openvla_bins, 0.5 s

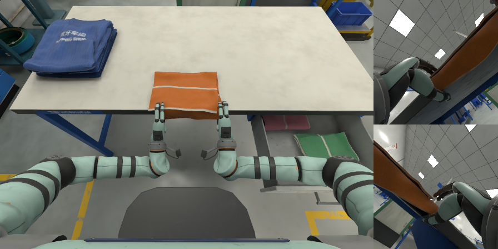R 125 -48 585, 1 -65 76, 1 -76 -65, 54, tips 13 6 104, 18 73 106, 3 72 105. L -94 -48 596, 0 -79 61, 0 61 79, 62, tips 13 -2 105, 18 -76 106, 3 -77 106. Base. Head 0 53. Camera 1298, 0 -45 -89

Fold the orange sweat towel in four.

128 131 125 128 128 128 112 128 130 128 128 124 128 128 126 128 128 135 120 117 128 128 117 128 123 128 128 135 128 128 134 128 128 128 128 128 128
